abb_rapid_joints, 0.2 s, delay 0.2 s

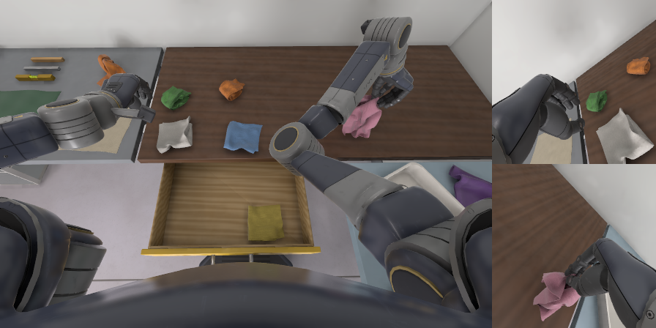R joints -19 61 55 75 -75 -82 39, 559 -404 952, 0 -1 -100, 16 -99 1, 0, tips 14 40 124, 22 49 125, 5 50 125, -12 47 122, -28 49 110. L joints 78 99 -107 126 21 -44 87, 489 271 1002, 39 1 -92, -92 -1 -39, 24, tips 15 -27 124, 21 -66 125, 4 -67 125, -12 -67 121, -27 -68 109. Torso joints 572. Base. Head 0 63. Camera 97 1 1413, 45 0 -89, 0 -100 0
T_ROB_R: MoveAbsJ [-19.3,61.4,54.9,74.9,-74.6,-82.4,39.1], vmax, fine, tool0;
T_ROB_R: g_MoveTo 0.0;
T_ROB_R: Set_thumb [14.2,39.6,123.9];
T_ROB_R: Set_index [22.0,49.4,125.4];
T_ROB_R: Set_middle [5.4,50.4,125.3];
T_ROB_R: Set_ring [-12.4,46.7,121.9];
T_ROB_R: Set_little [-28.0,48.6,109.6];
T_ROB_L: MoveAbsJ [78.4,99.1,-106.7,126.1,21.4,-44.2,86.7], vmax, fine, tool0;
T_ROB_L: g_MoveTo 24.3;
T_ROB_L: Set_thumb [14.8,-26.9,124.3];
T_ROB_L: Set_index [21.3,-65.9,125.4];
T_ROB_L: Set_middle [4.0,-66.5,125.0];
T_ROB_L: Set_ring [-12.3,-67.0,121.4];
T_ROB_L: Set_little [-27.2,-68.4,108.7];
Set_torso [571.8];
Set_base [0.0,0.0,0.0];
Set_head [0.1,63.1];

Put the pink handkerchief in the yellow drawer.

T_ROB_R: MoveAbsJ [-25.9,60.7,55.2,81.2,-77.4,-87.1,40.9], vmax, fine, tool0;
T_ROB_R: Set_thumb [20.1,77.4,101.9];
T_ROB_R: Set_index [17.9,26.1,113.3];
T_ROB_R: Set_middle [5.0,39.1,119.6];
T_ROB_R: Set_ring [-12.4,47.1,121.6];
T_ROB_R: Set_little [-27.9,48.6,109.6];
T_ROB_L: g_MoveTo 23.8;
T_ROB_L: Set_thumb [14.8,-26.2,124.0];
T_ROB_L: Set_ring [-12.2,-66.6,121.3];
T_ROB_L: Set_little [-27.3,-68.4,108.7];
Set_base [-0.2,0.0,0.0];
Set_head [0.0,63.1];
